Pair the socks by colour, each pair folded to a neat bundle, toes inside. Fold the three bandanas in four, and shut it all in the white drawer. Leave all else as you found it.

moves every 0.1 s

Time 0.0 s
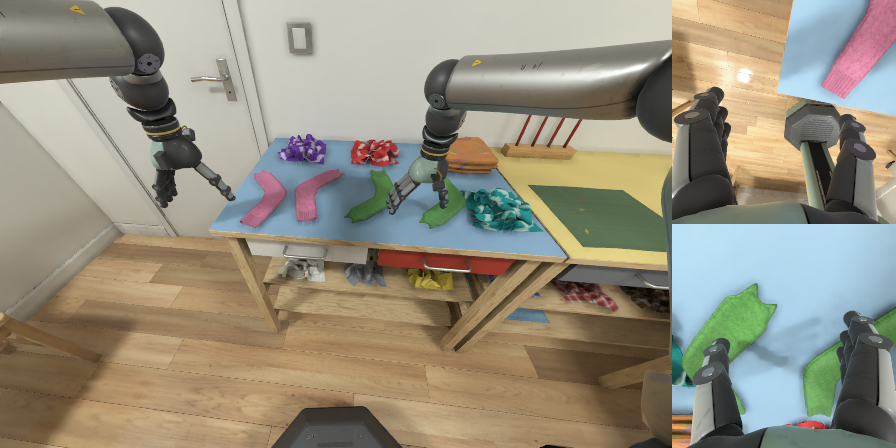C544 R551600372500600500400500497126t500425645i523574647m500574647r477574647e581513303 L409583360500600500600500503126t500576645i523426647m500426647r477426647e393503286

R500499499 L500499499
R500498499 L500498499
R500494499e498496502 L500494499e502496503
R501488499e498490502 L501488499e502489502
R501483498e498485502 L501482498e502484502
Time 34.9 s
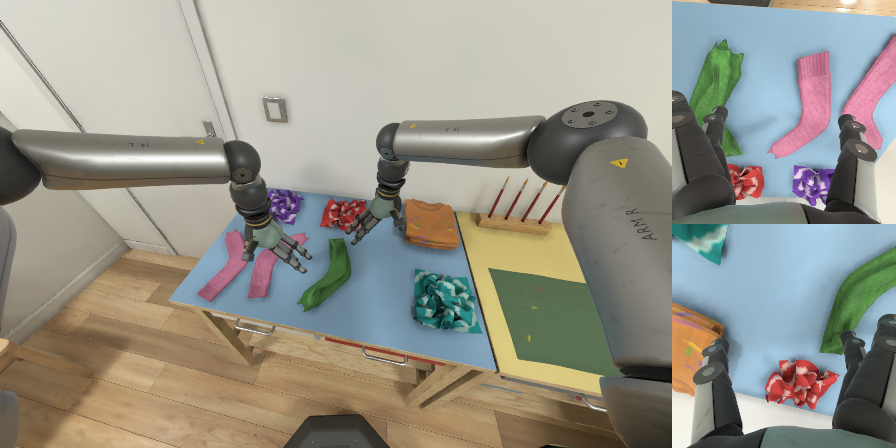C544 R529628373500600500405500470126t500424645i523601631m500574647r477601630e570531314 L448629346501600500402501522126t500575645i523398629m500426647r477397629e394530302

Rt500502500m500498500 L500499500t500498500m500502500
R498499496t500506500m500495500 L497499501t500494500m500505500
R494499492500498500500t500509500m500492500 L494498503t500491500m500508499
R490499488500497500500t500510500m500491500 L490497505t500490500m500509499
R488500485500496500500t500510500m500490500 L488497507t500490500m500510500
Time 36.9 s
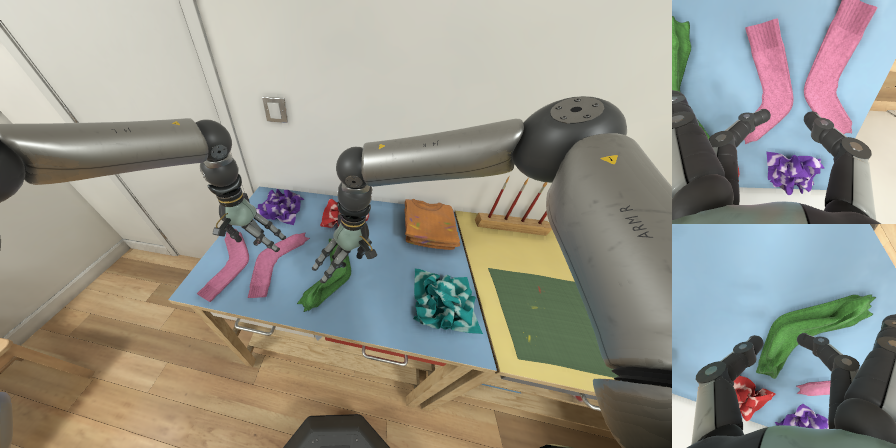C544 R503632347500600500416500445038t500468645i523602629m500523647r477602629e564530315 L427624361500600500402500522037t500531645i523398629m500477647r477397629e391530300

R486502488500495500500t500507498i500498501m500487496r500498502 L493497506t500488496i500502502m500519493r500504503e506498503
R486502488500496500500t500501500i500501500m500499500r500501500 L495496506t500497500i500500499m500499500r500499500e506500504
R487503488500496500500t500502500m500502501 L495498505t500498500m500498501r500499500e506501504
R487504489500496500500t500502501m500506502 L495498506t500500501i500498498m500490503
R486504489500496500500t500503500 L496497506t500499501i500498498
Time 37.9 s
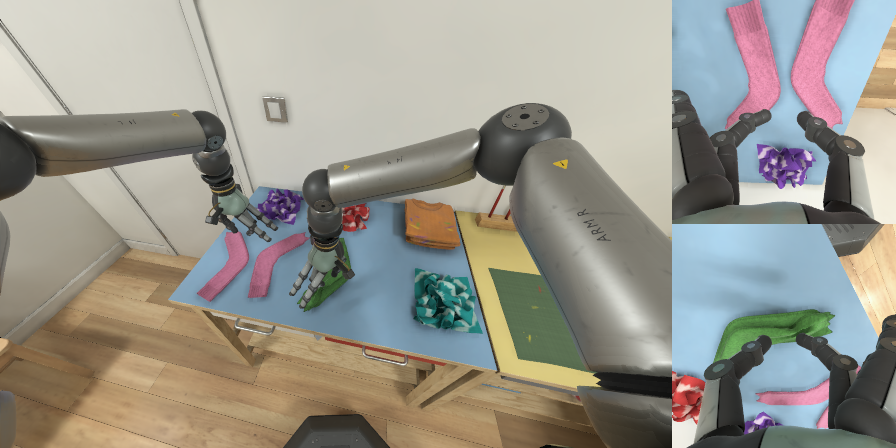C544 R487637336500600500426500432028t500476645i523602629m500522647r477601630e552533317 L421622369500600500402500522029t500525645i523399631m500478646r477399631e394529302

R486508490500496500500 L497498505
R485509491500496500500 L497498505
R485510491500496500500 L498497504
R486510491500496500500 L498497504
R486509491500496501500 L499497504
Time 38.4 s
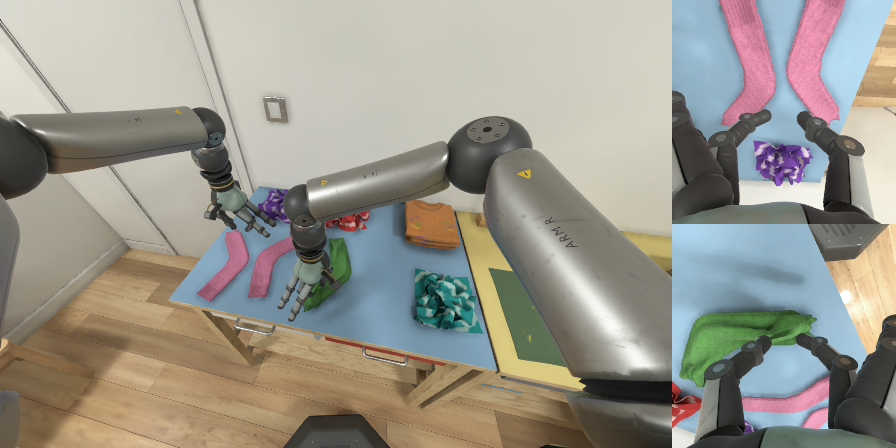C544 R479643331501600500432500427028t500476645i523602629m500522647r477601630e543537317 L419621372500600500402500522029t500525645i523397629m500477646r477399631e397529303

R489508493500496501500 L500498503
R493505495 L500498502
R497502497501499500500
L501499499
hold
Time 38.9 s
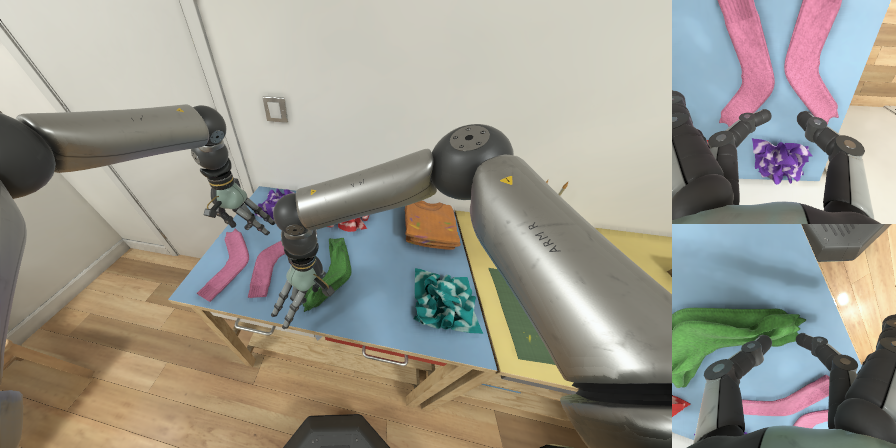C544 R475646329500600500435500424028t500476645i523602629m500522647r477601630e540539317 L419621374500600500402500522029t500525645i523397629m500477646r477399631e398529304

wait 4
R501500500
hold
hold
hold
R502501499
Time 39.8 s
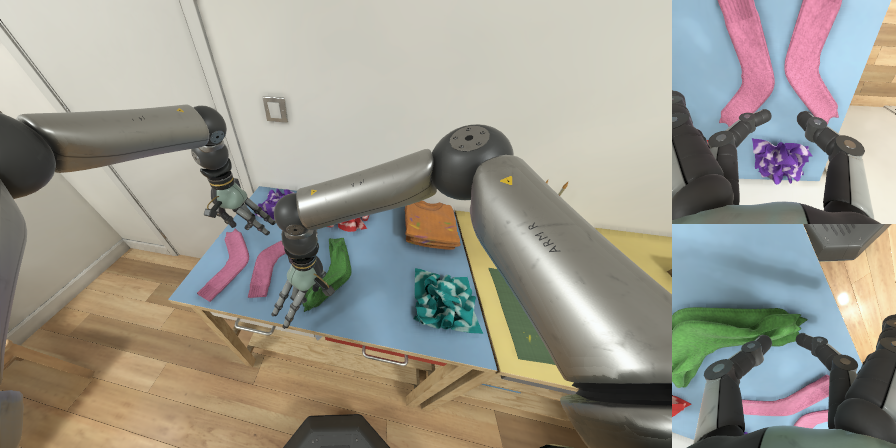C544 R475646329500600500435500424028t500476645i523602629m500522647r477601630e540539317 L419621374500600500402500522029t500525645i523397629m500477646r477399631e398529304

R502504499
R502508499
R502511499
R502512499499499500500
R502512499
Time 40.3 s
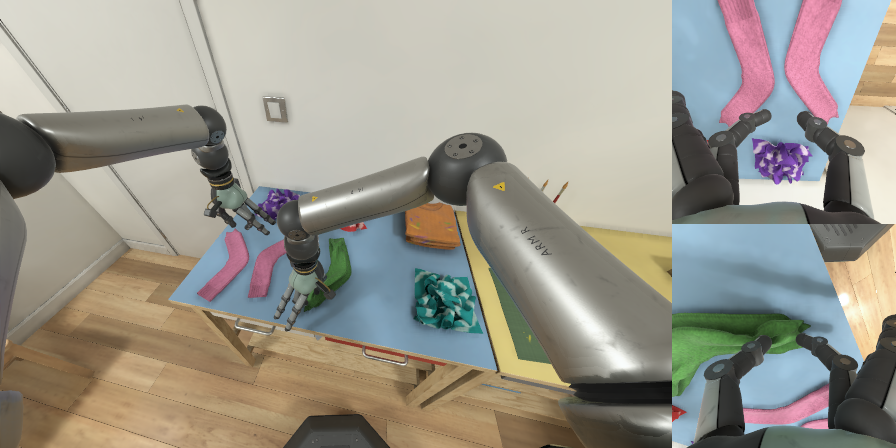C544 R476651329500600500435500424028t500476645i523602629m500522647r477601630e539542317 L419621374500600500402500522029t500525645i523397629m500477646r477399631e398529304

R501511499
R501509500
R502507499
R502504499
hold
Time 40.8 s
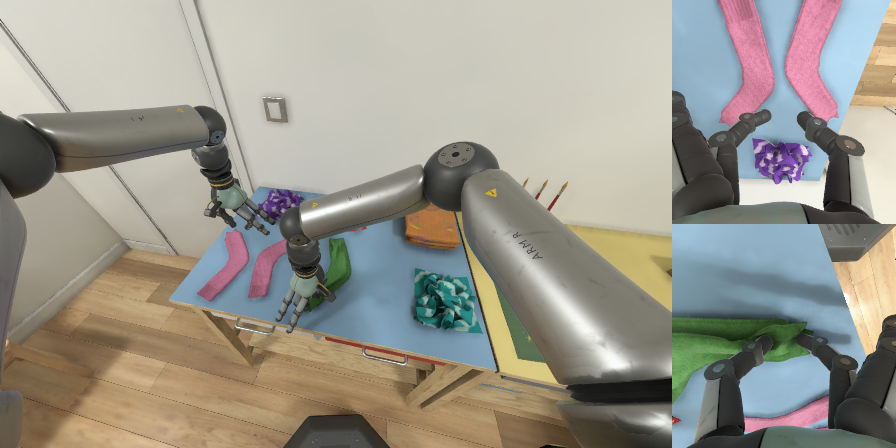C544 R476655330500600500435500424027t500477644i523602629m500522647r477601630e539545318 L418621374500600500402500522029t500525645i523397629m500477646r477399631e398529304

R501502498t500499501
Rt500498501 L501499499
hold
hold
R501501498t500498501
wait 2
Rt500500501m500498500r500501499
Rt500504501m500495500
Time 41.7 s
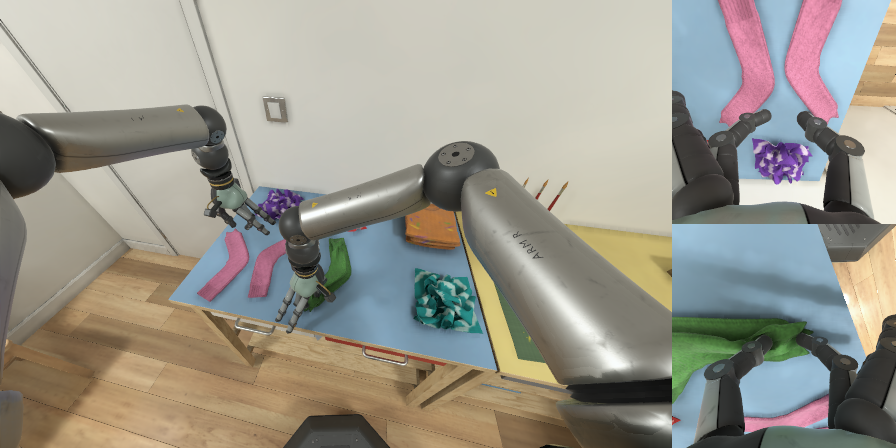C544 R476654330500600500435500424027t500477645i523602629m500521647r477601630e539545318 L419621374500600500402500522029t500525645i523397629m500477646r477399631e398529304

Rt500504500m500495500
Rt500505500m500495500
Rt500506500m500495500
Rm500495500
R501501498t500505500m500495500
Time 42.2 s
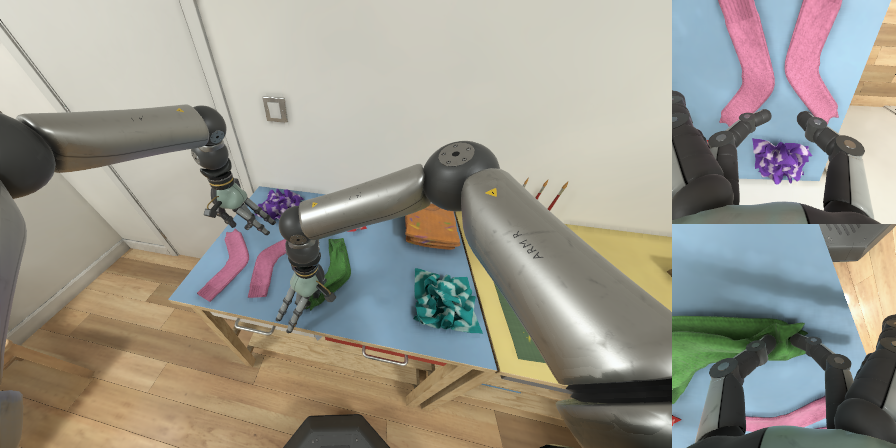C544 R476654330500600500435501424015t500482645i523602629m500514647r477601631e539545318 L418621374500600500402500522029t500525645i523397629m500477646r477399631e398529304

Rt500505500m500494500
Rt500505500m500494500
Rt500505500m500494500
R501502498t500505500m500494500
Rt500501500m500493499
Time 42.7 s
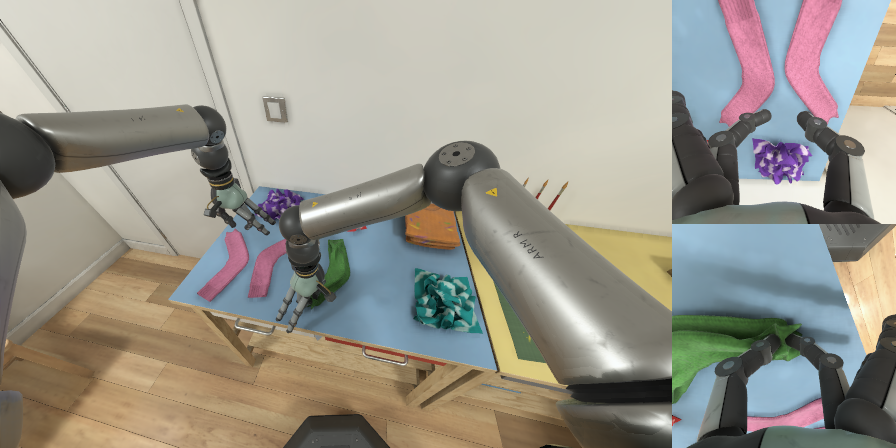C544 R476654330500600500435500424004t500487645i523602629m500508648r477601631e539545318 L418621374500600500402500522029t500525645i523397629m500477646r477399631e398529304

Rm500492499
R501501497t500507497i500499501m500488495
Rt500520491i500496504m500472483r500499501
R501502498t500530483i500494505m500460468r500496503
Rt500533480i500494505m500457463r500493505
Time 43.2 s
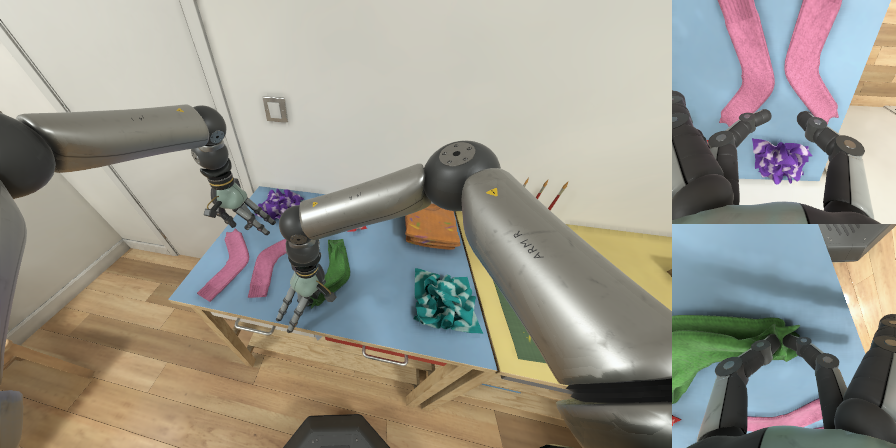C544 R476654330500600500435500424000t500487645i523600632m500505647r477599632e539544318 L419621374500600500402500522029t500525645i523397629m500477646r477399631e398529304

Ri500494505m500457464r500493505
Ri500494505r500493505 L501499499
R501501498i500493505r500493504
Rr500493504
R501502498r500493504
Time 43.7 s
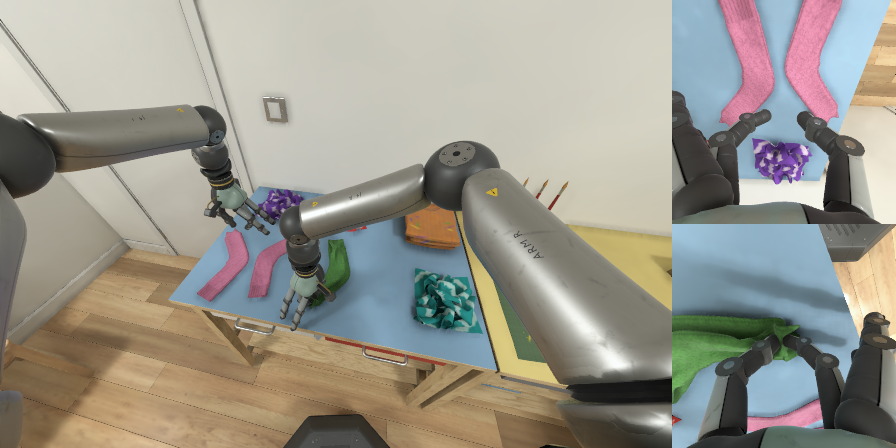C544 R476654330500600500435500424000t500487645i523590639m500504647r477587640e539544318 L419621374500600500402500522029t500525645i523397629m500477646r477399631e398529304

Ri500496502r500493504
R501501498i500495503r500493504
Ri500495503r500494503
Ri500495502
R501502498i500497501
